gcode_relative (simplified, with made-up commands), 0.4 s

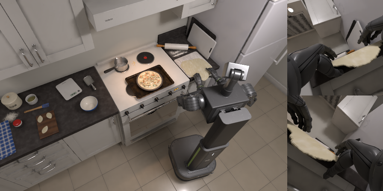R 581 -247 -3, 80 29 -53, 52 13 85, 73, tips 13 -9 104, 18 87 105, 4 66 105, -10 69 102, -23 71 93. L 552 -129 -1, 85 -24 -48, -51 -13 -85, 42, tips 13 -12 104, 17 -67 105, 4 -66 105, -10 -64 102, -23 -66 91. Base. Camera -542 704 1465, 56 -14 -82, -24 -97 0

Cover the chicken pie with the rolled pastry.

T1 G91 G1 X-3.3 Y-0.9 Z5.5 A0.0 B0.0 C0.0 S69.0
T1 M100 (middle) 0.0 -6.1 0.0
T1 M100 (ring) 0.0 -5.9 0.0
T2 G91 G1 X-3.4 Y-0.9 Z5.0 A0.0 B0.0 C0.0 S28.3
T2 M100 (thumb) 0.0 -4.5 0.0
T2 M100 (index) 0.0 6.1 0.0
T2 M100 (middle) 0.0 6.1 0.0
T2 M100 (ring) 0.0 5.4 0.1
T2 M100 (little) 0.0 6.6 0.0
